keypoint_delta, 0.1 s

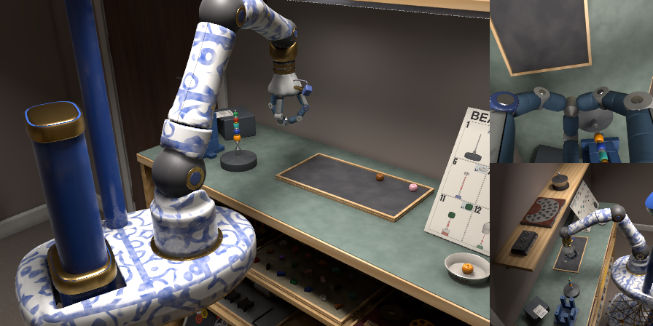R 86 539 1416, 1 100 0, -99 1 -12, 14, tips 0 -15 132, 13 7 132, -13 7 132. Base. Camera 694, -2 42 91, 100 5 0

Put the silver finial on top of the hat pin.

R462479522484501502512500500t500503498i497498498m503499499 B500500500
